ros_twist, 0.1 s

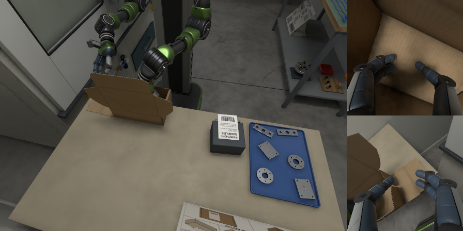R 499 -197 935, 75 -13 -65, -42 -85 -32, 44, tips 0 -32 146, 12 30 146, -12 30 146. L 551 34 821, 18 11 -98, 34 -94 -4, 42, tips 0 30 145, 12 -29 147, -12 -29 146. Base. Camera 1015 299 1472, -55 -17 -82, -24 97 -4

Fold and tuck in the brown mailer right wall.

right_twist: {linear: {x: -0.169, y: -0.012, z: -0.104}, angular: {x: 0.13, y: -0.21, z: -0.15}}
right_gripper: {position: 0.044}
right_thumb: {thumb_x: 0.000, thumb_y: 0.000, thumb_z: 0.000}
right_index: {index_x: 0.000, index_y: 0.000, index_z: 0.000}
right_middle: {middle_x: 0.000, middle_y: 0.000, middle_z: 0.000}
left_twist: {linear: {x: 0.000, y: 0.000, z: 0.000}, angular: {x: 0.00, y: 0.00, z: 0.00}}
left_gripper: {position: 0.056}
left_thumb: {thumb_x: 0.000, thumb_y: 0.000, thumb_z: 0.000}
left_index: {index_x: 0.000, index_y: 0.000, index_z: 0.000}
left_middle: {middle_x: 0.000, middle_y: 0.000, middle_z: 0.000}
cmd_vel: {linear: {x: 0.000, y: 0.000}, angular: {z: 0.00}}
